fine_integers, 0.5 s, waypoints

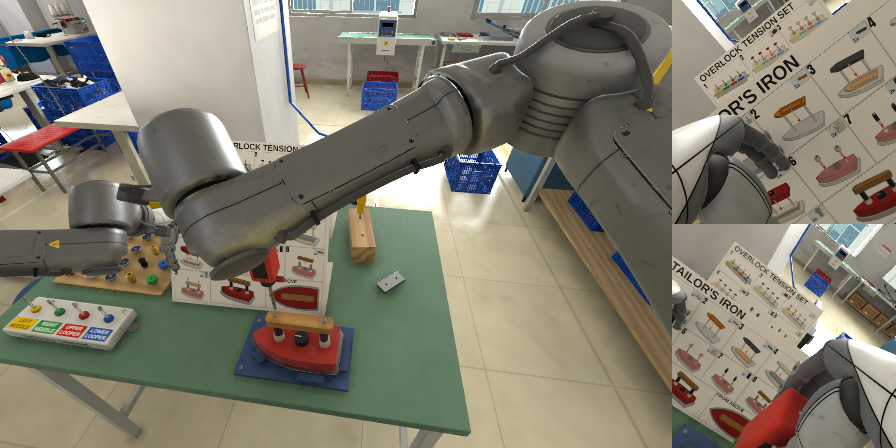R 466 190 356, 0 0 -100, 100 1 0, 35, tips 14 24 134, 25 75 136, 6 75 135, -11 46 60. L 569 421 202, 0 0 -100, -100 0 0, 75, tips 11 -6 134, 26 -96 135, 7 -97 135, -11 -44 71. Base. Head 8 40. Camera 141 16 692, 75 10 -65, 14 -99 0
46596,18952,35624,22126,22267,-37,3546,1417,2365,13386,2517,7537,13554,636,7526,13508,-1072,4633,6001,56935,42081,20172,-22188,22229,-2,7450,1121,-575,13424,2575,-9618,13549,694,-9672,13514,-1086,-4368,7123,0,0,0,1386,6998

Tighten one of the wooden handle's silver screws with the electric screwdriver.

46803,19304,34727,22141,22274,14,2046,1617,6767,11586,2259,5157,12806,568,5351,12602,-1068,4561,6016,56894,42058,20201,-22181,22226,-7,7456,1118,-565,13422,2573,-9607,13544,692,-9685,13516,-1084,-4368,7131,-2,2,2,1383,6998
